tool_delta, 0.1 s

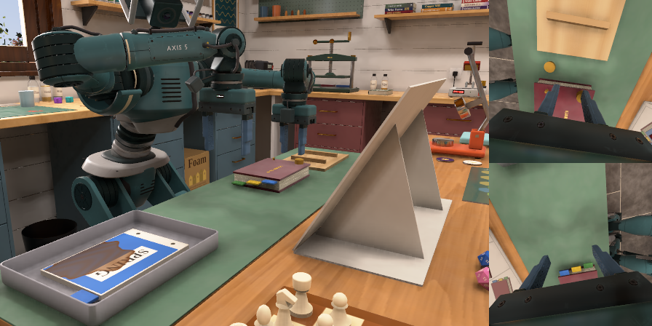R -36 169 842, 0 100 1, -86 0 51, 80. L 133 224 1089, 1 100 0, 81 -1 -59, 42. Base. Camera 291, 0 23 97, 100 -1 0

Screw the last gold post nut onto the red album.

R500500500 L505490501500500444500 B500500500
